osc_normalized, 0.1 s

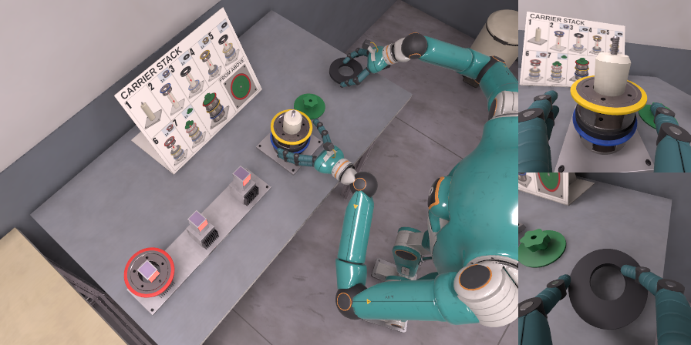R 494 -420 53, 71 3 -70, 12 -99 7, 88, tips 0 -57 146, 12 31 146, -12 65 145. L 556 -82 99, 88 -44 -16, -44 -90 5, 126, tips 0 75 145, 12 -74 147, -12 -74 147. Base. Camera 442 560 1130, 16 -43 -89, -94 -35 0

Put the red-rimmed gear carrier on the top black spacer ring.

[0.017, 0.057, 0.122, 0.001, 0.001, 0.043, -0.19, 0.000, -0.017, 0.003, 0.000, 0.016, 0.002, 0.000, 0.014, 0.004, -0.065, 0.092, 0.016, 0.006, 0.003, 0.020, -1.00, 0.000, 0.000, 0.000, 0.000, 0.000, 0.000, 0.000, 0.000, 0.000, 0.000, 0.000, 0.000]
